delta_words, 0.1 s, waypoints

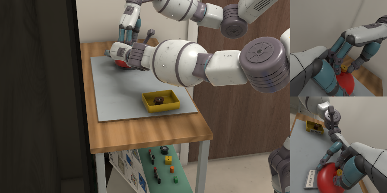R -58 596 1407, -1 100 -2, -43 -2 -90, 28, tips 21 34 153, 33 82 154, 9 82 154. L -63 631 1398, 23 57 79, 93 10 -34, 106, tips 22 5 154, 30 -116 156, 6 -126 154. Base. Camera 684, 0 51 86, 100 0 0

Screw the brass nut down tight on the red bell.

R left 2 away 1 tipaway 0 close 8t500504500i500497500m500495500 L down 2 tipaway 0 close 16t498491501i499500500m500509501 B500500500
